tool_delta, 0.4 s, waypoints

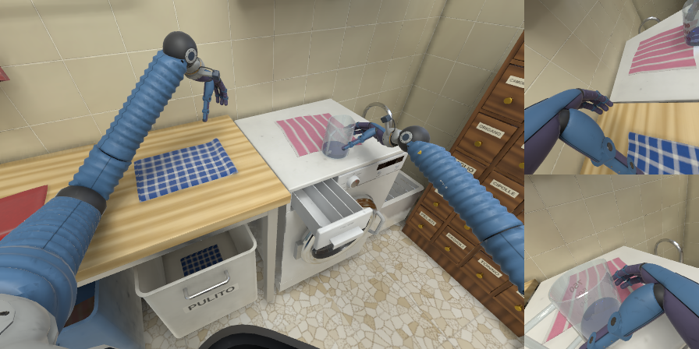R 320 505 789, -82 50 28, 32 0 95, 116, tips 15 -27 139, 23 111 142, 6 111 142, -11 112 137. L -169 375 776, 0 100 0, -34 0 -94, 116, tips 15 27 139, 23 -111 142, 6 -111 142, -11 -111 137. Camera 580, -1 66 75, 100 1 0

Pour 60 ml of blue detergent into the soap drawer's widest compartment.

R509501523500500499500i500500500r500500500 L501500499500500500500
